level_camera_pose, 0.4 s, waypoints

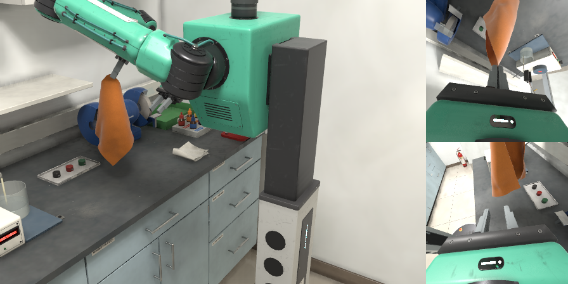R -216 571 1655, -56 48 -68, -77 1 64, 33. L -343 406 1543, -54 84 4, -2 4 -100, 2. Base. Camera 832, 0 39 92, 100 -1 0
R446643664444548432423501564033 L414601636446584504498504400002 B500500500

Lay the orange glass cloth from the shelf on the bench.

R445643665448548430420501560033 L414601636446582518474503404002
